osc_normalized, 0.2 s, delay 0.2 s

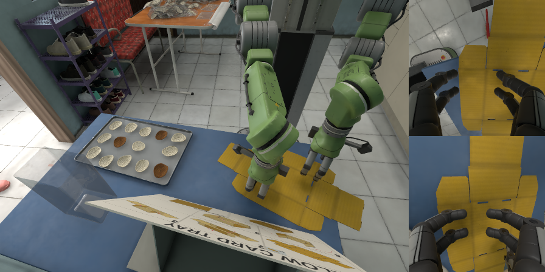R 559 -66 25, -23 8 -97, -92 31 24, 30, tips 18 -23 131, 18 23 130, -18 23 131, -18 -23 131. L 478 77 33, 0 0 -100, 95 -31 0, 69, tips 18 43 146, 18 -43 145, -18 -43 145, -18 43 145. Base. Camera 901 -126 555, -65 -21 -73, -26 96 -5

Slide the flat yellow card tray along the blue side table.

[0.009, -0.022, -0.064, 0.000, 0.000, 0.000, 0.52, 0.000, 0.000, 0.000, 0.000, 0.000, 0.000, 0.000, 0.000, 0.000, 0.000, 0.000, 0.000, 0.006, -0.016, -0.008, 0.000, 0.000, 0.000, -0.11, 0.000, 0.000, 0.000, 0.000, 0.000, 0.000, 0.000, 0.000, 0.000, 0.000, 0.000, 0.000, 0.000, 0.000, 0.000]
